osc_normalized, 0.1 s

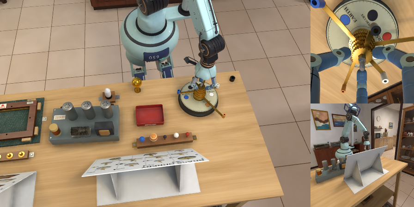R 389 119 131, 0 0 -100, -23 97 0, 39, tips 0 -28 146, 24 13 145, -24 13 146. Base. Camera 1021 -271 1128, -51 14 -85, 26 96 0

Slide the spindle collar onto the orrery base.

[-0.008, 0.017, 0.094, 0.000, 0.000, 0.000, 0.43, 0.000, 0.006, 0.007, -0.006, 0.003, 0.006, 0.005, -0.002, 0.006, 0.000, 0.000, 0.000]
